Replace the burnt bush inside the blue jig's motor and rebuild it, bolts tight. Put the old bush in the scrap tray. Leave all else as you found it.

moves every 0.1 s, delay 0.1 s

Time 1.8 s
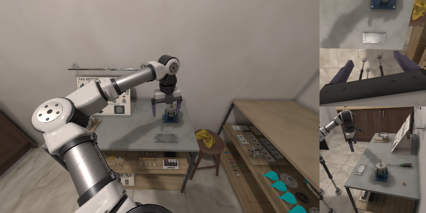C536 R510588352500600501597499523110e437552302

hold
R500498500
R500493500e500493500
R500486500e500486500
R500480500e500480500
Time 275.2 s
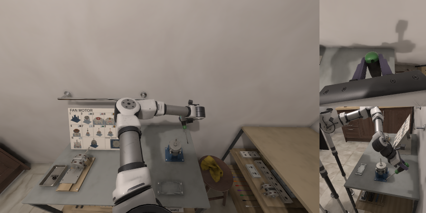C536 R545635394484571569597500523032e471567328

R510489452536500508500e542494508
R511496452533500508500e563491507
R510500456530499508500e574493505
R508504464524499506500e576495499
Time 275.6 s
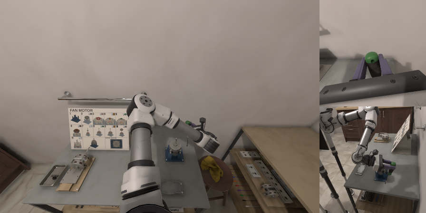C536 R550631375479527594598499522032e487564331

R505507472518499505500e584484487
R502507483512498503500e574482482
R500506493506498501500e543494488
R498508499
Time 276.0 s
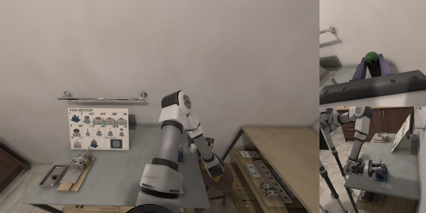C536 R553633363479498598598499521032e519559327

hold
hold
hold
R499507500491500499506
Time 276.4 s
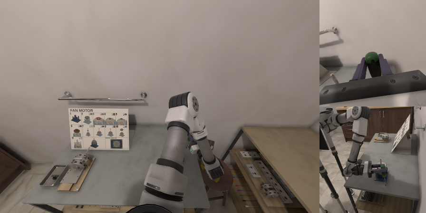C536 R553634363478496597598499522032e523559326

R499508498483500497500
R500510497479500495500e467487503
R500510497479500495506e456496507
R500509498479500495500e454500507
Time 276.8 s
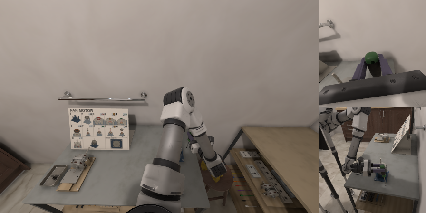C536 R553635362478513597597499522033e516554327

R500509498478500495500e455501505
R501508497479501495500e455504504
R501508497479501495500e456508503
R501507498479501495500e460511501
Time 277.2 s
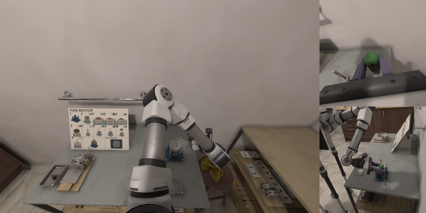C536 R553637361479541589597500523032e498555329

R500507498480500495500e465507499
R501507497480500494506e467509499
R501506496479500495500e467517500
R501506497479501495500e470518499
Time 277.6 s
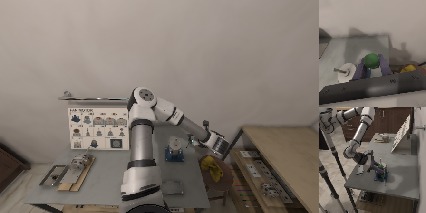C536 R553638360483565574597499523032e484558329

R501506497480501494500e475514498
R501506496480500494500
R502506496479500495500
R502506496479500494500
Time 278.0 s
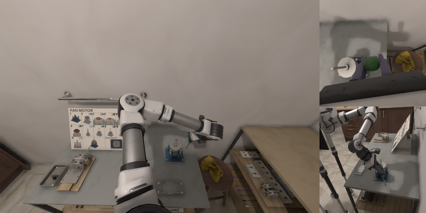C536 R553640358488584553597500523032e474563328

R502506497479500494500
R501507497479501494500
R502506497481501494500
R501505498487500496500
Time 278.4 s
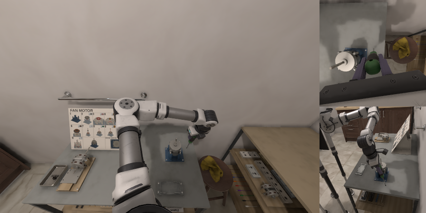C536 R554641357493596527597500523032e469568328

R501504499494500498506
hold
hold
hold
